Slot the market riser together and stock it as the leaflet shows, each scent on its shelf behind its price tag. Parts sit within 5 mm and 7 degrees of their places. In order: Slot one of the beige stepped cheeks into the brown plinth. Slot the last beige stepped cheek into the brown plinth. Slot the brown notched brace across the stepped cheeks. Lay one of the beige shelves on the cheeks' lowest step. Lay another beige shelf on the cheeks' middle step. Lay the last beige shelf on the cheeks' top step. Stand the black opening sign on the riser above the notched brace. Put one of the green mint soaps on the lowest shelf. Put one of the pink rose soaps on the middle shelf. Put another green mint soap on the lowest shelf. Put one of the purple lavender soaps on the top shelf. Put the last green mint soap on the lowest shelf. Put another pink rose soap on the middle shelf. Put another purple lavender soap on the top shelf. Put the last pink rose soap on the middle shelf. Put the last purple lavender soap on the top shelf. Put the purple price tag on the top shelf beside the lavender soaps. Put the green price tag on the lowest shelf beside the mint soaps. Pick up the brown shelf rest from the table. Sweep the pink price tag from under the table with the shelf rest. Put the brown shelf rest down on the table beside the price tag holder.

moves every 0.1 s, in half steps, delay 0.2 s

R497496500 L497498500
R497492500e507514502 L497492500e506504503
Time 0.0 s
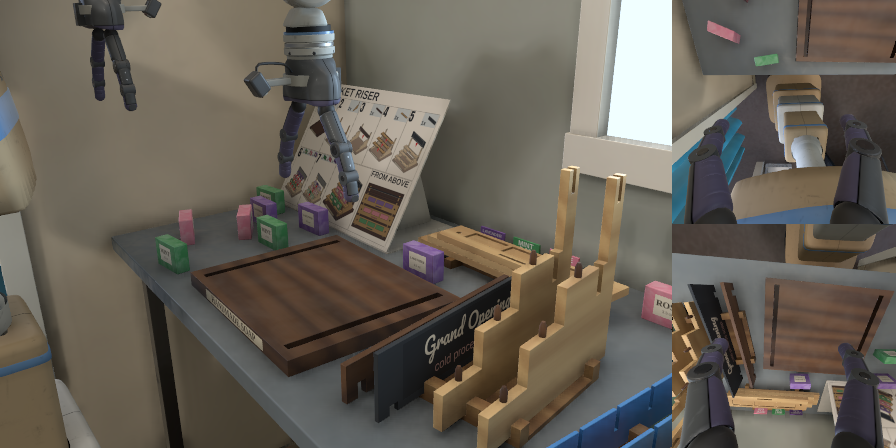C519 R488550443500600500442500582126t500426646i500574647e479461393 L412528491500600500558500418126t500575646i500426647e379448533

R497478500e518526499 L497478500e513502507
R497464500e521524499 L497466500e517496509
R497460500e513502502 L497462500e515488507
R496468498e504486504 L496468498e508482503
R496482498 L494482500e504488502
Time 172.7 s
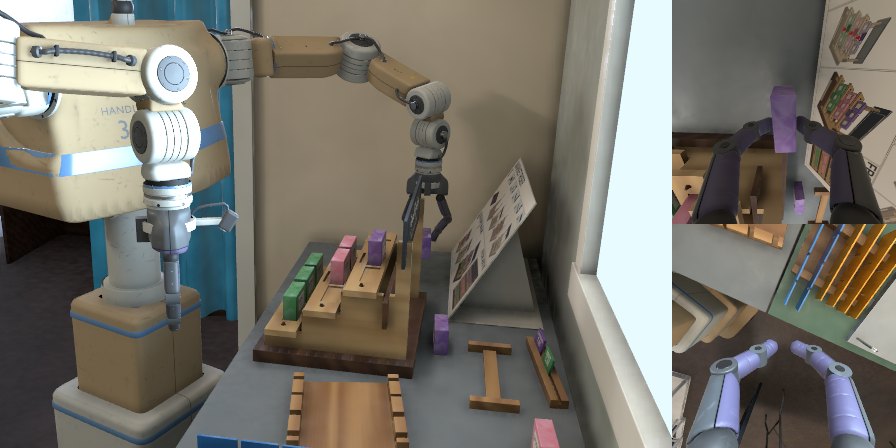C517 R455600466500600495523495403015t500484646i500515647e409517446 L556625638501600500599499489020t500519645i500483646e517532663

L425416448502504504500e496454498
L432418430502504502500e505440474
L447428417500504504500e515436449
L455434401500504504500e520432429
L470444392500504502500e525444405
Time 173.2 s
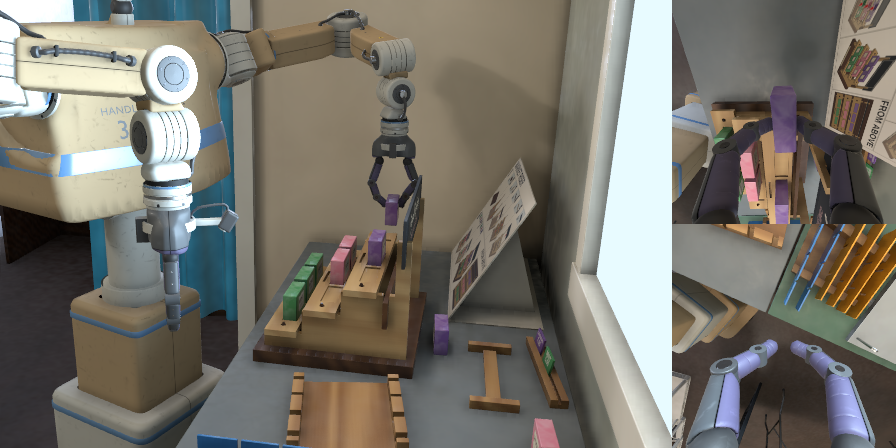C517 R455600466500600495523495403015t500484646i500515647e409517446 L537603625502600500599498485020t500519645i500483646e511520670

L480460391500504502500e523460401
L487506411
L493546438500502502500
L496558468
L497550490
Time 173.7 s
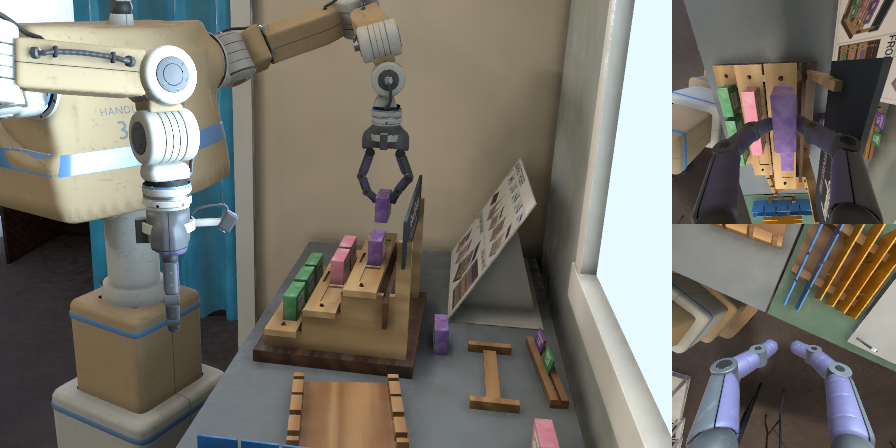C517 R455600466501600495523495403015t500484646i500515647e409517446 L531597599500600501598500482020t500519645i500483646e517508649

L496528500
hold
L498496502
L498496502498500500500
hold
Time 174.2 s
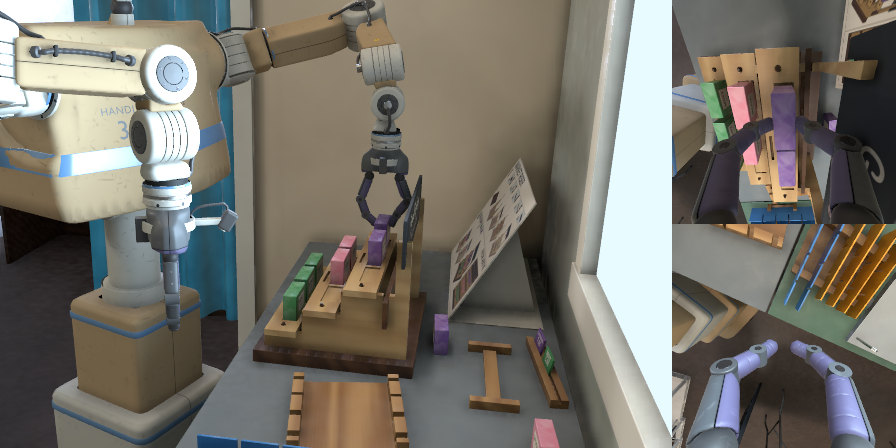C517 R455600466501600495523495403015t500484646i500515647e409517446 L531606596500600501598500482020t500519645i500483646e520513643

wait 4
L498498502
hold
hold
L498496502
hold
L498496500502500498500
L496498500506500496500
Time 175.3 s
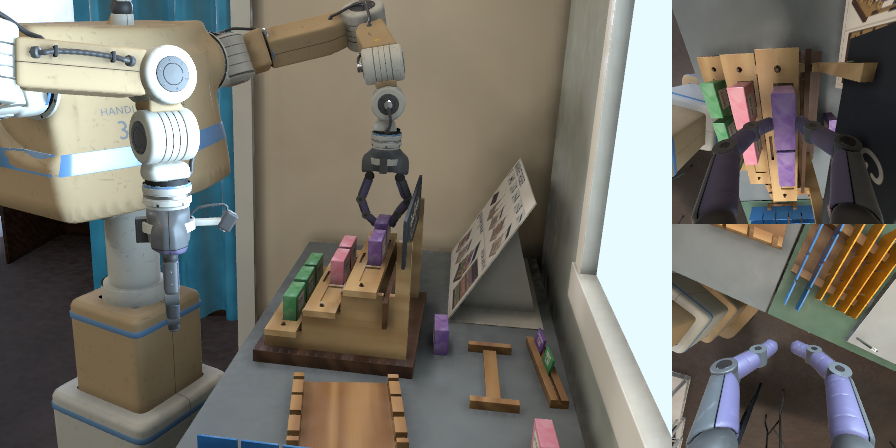C517 R455600466501600495523495403015t500484646i500515647e409517446 L531606596500600500598500482020t500519645i500483646e520514644

L496500500
L496502500
L498504500502500500500
L498504500
L498502502
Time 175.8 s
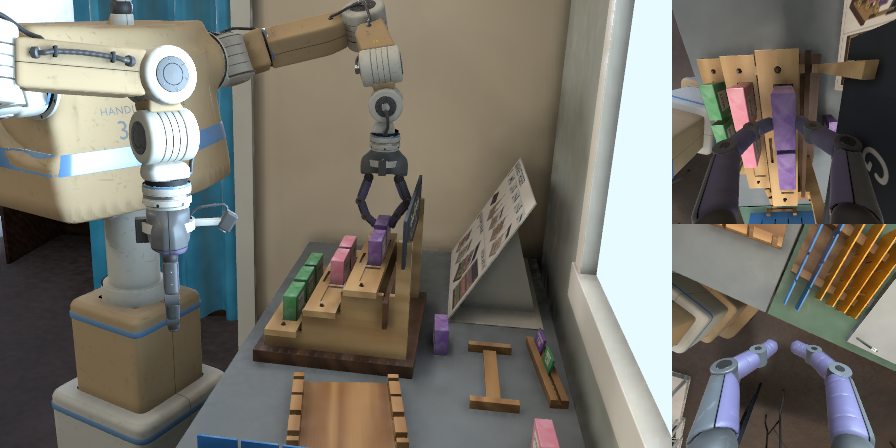C517 R455600466501600495523495403015t500484646i500515647e409517446 L531607596501600503598499482020t500519645i500483646e520514642

L498502502
hold
hold
R496480500500504500500t500494500i500506499 Lt500486494i500520492
R494460498498514500500t500490500i500510499e498466508 Lt500495498i500507498
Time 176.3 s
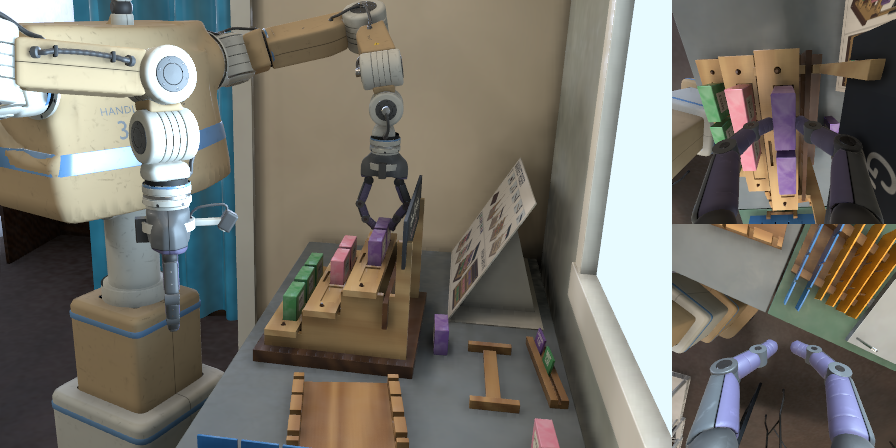C517 R455600466501600495523495403015t500484646i500515647e409517446 L531608596501600504598500482020t500519645i500483646e520514641

R486448495496540500500e491436516 Lt500501500i500499500
R480442493494566500500i500506500e487424521 Lt500503500i500497500
R476442491492584498500e486420529 L498496502t500504500i500496500
R475450489492588498500e486422535 L498494502
R473452488490590497500e486438531 L498480502i500497500
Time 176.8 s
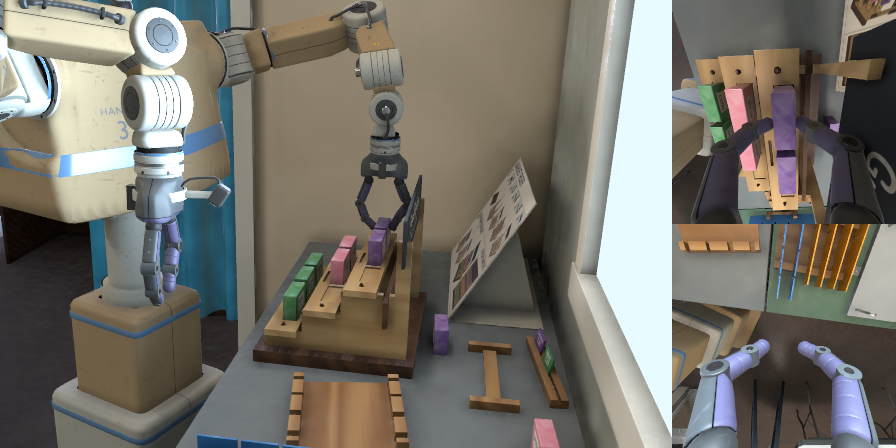C517 R452588464499600492486492401033t500475646i500524646e406505449 L531608596501600504598500482025t500522646i500480646e520514641

R475452489490592495500e486452527 L498464500t500501500i500497500
R475456489488588493500e487462523 L498444500t500501500
R477460489488580493500e491464524 L496426500e486456501
R480478493490562495500e497476518 L496408502e476436499
R488498495494540496500e506494506 L498398502t500501501i500499501e466424494
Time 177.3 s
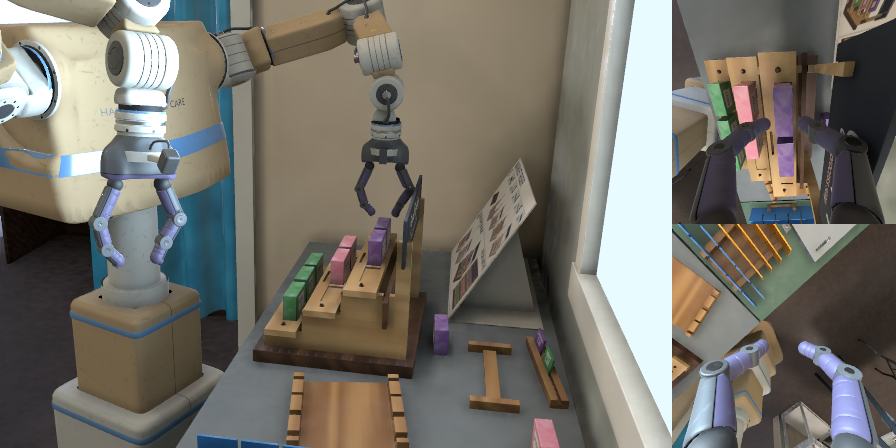C517 R445576461495599485417487446034t500474646i500525646e400489456 L531599596501600503598499482032t500524645i500476646e519510642

R494504498498518498500 L498402500e464430492
L498412500e466440490
L498450502e479464489
Le491484487
hold
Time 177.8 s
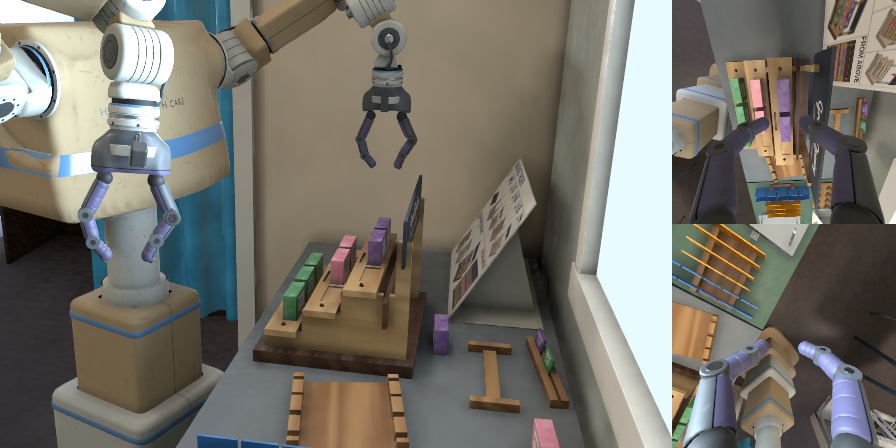C517 R443575459493598483405488470034t500474646i500525646e399486458 L531575596501600503598499481034t500526646i500475647e510492643

R498498502
hold
hold
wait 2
R496498500
L498498500
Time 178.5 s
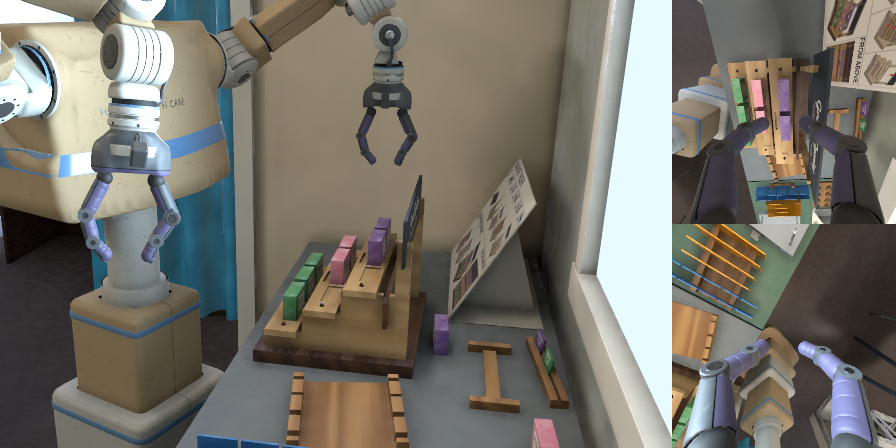C517 R443575459493598483406488469034t500474646i500525646e399486458 L531574596501600503598500481034t500526646i500475647e509490642

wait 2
L498498502
hold
B500500505
B501500513
B503500523
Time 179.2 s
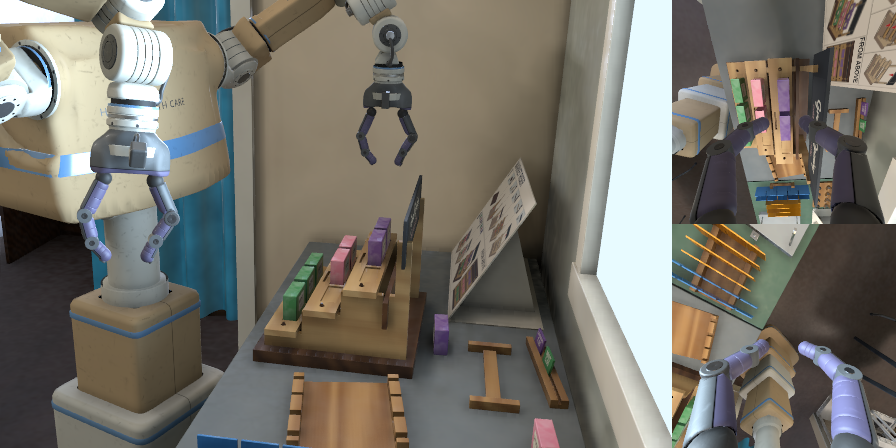C517 R443575459493598483406488469034t500474646i500525646e399486458 L531574596501600504598500481034t500526646i500475647e509490642

B504501532
B504501541
B505501549
B506501557
B506501563
